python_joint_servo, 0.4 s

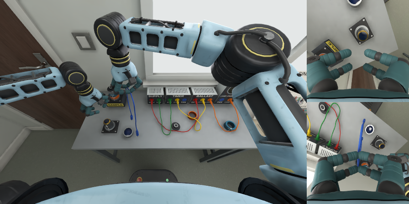R joints 111 -5 -94 70 112 -91 -47, 432 104 278, -1 0 -100, -52 86 0, 0, tips 18 -5 108, 19 7 108, -19 6 109, -19 -6 108. L joints 113 66 -118 116 95 -79 14, 426 278 151, 0 -1 -100, -84 55 0, 23, tips 19 20 109, 19 -20 109, -19 -20 109, -19 19 109. Torso joints 679. Base. Head 0 52. Camera 129 2 592, 61 0 -79, 0 -100 0
right.servo_j([1.934, -0.089, -1.648, 1.222, 1.952, -1.593, -0.814])
right.gripper.move(0.000)
right.move_thumb(0.018, -0.005, 0.108)
right.move_index(0.019, 0.007, 0.108)
right.move_middle(-0.019, 0.006, 0.109)
right.move_ring(-0.019, -0.006, 0.108)
left.servo_j([1.965, 1.158, -2.065, 2.025, 1.654, -1.382, 0.239])
left.gripper.move(0.023)
left.move_thumb(0.019, 0.020, 0.109)
left.move_index(0.019, -0.020, 0.109)
left.move_middle(-0.019, -0.020, 0.109)
left.move_ring(-0.019, 0.019, 0.109)
torso.move(0.679)
base.move(0.000, 0.000, 0.000)
head.move(-0.002, 0.906)

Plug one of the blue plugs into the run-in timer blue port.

right.servo_j([1.938, -0.093, -1.645, 1.213, 1.955, -1.600, -0.805])
right.move_thumb(0.018, 0.009, 0.095)
right.move_index(0.019, -0.013, 0.086)
right.move_middle(-0.019, -0.014, 0.086)
right.move_ring(-0.019, 0.014, 0.086)
left.move_ring(-0.019, 0.020, 0.109)
head.move(-0.004, 0.906)
